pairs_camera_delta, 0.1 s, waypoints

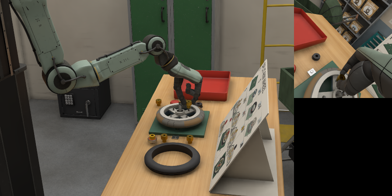R 156 10 1736, 5 91 41, 100 -7 5, 7, tips 19 38 148, 21 73 150, 8 55 76, -13 52 68. Camera 804, -5 -91 -41

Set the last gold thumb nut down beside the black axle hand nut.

position x=+0 y=-25 z=-10 rotation rx=+0.1 ry=+0.1 rz=+0.1 grip=-7 thumb thumb_x=+2 thumb_y=+15 thumb_z=-4 index index_x=+2 index_y=-14 index_z=-5 middle middle_x=+0 middle_y=-1 middle_z=+1 ring ring_x=+0 ring_y=+0 ring_z=+0
